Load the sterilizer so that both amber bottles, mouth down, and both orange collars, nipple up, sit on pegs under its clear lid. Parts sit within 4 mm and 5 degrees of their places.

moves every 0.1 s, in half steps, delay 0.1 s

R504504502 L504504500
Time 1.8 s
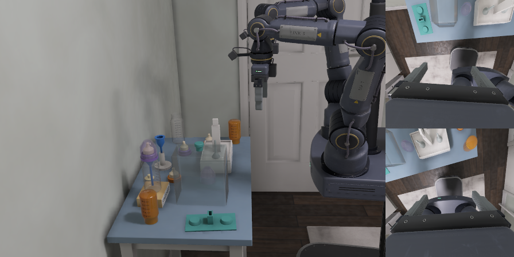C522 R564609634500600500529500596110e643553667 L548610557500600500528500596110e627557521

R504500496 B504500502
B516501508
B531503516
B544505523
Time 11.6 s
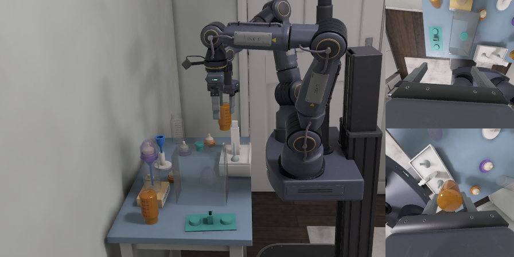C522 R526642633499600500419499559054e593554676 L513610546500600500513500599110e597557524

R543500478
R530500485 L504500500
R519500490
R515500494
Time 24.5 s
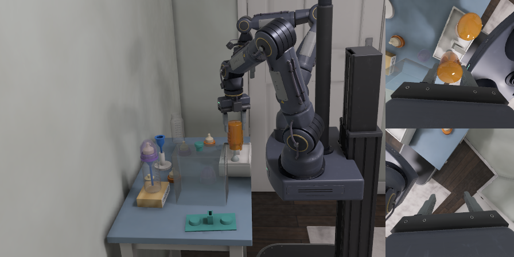C522 R553627705500600500439500579070e638565685 L530654604500600499597500523055e562556540

L504552500
L506538501
L506526501502500500500
L504518500
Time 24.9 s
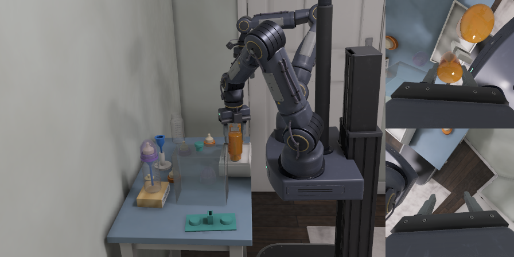C522 R553628705500600500439500579070e638565685 L530663604500600500597500523055e557557543

hold
hold
L504502500500500500516
hold
hold
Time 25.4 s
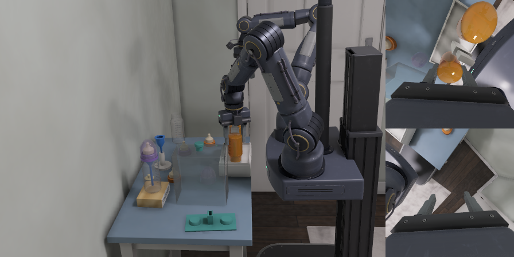C522 R553628705500600500439500579070e638565685 L530664604500600500597500523055e557558543

hold
hold
hold
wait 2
L504488500
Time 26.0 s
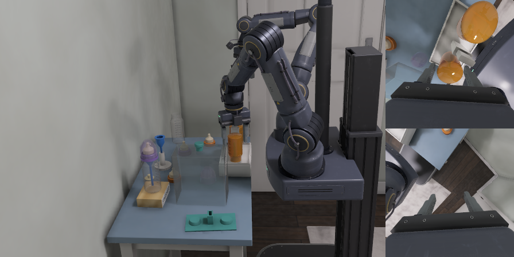C522 R553627705500600500439500579070e638565685 L530664604500600500597500523071e556558543

L504472498
L503446494
L500424486
L493414469
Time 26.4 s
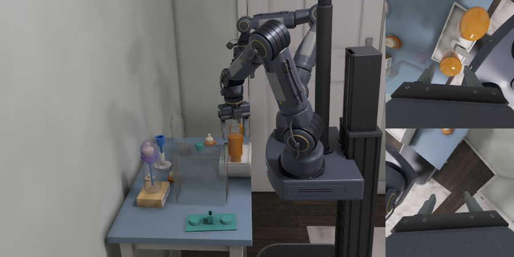C522 R553628705500600500439500579070e638565685 L529653603500600500597500523071e563556538

L487414452
L481428434500502500500
L475444419500504500500
L472464406498508500500
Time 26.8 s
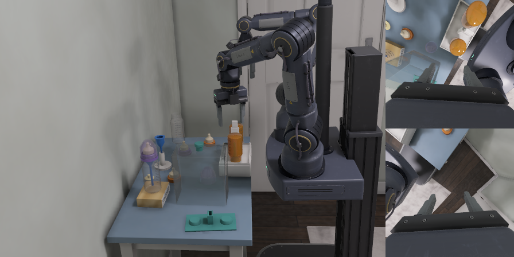C522 R553627705500600500439500579070e638565685 L525637589500600500598500521071e578555528

L470482402498510500500
L469494398500512500500
L469504400500512500500
L468512402498512500500
